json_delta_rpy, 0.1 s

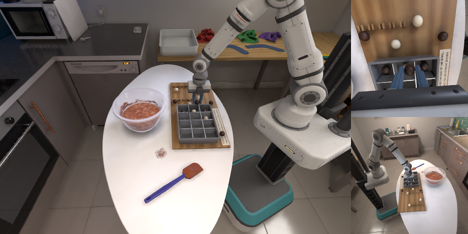R 378 -323 88, 0 0 -100, -92 40 0, 25. Base. Camera 818 307 688, -32 -65 -69, -90 44 1

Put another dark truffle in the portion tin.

{"arm": {"position": {"x": 11.6, "y": 16.5, "z": -1.0}}}
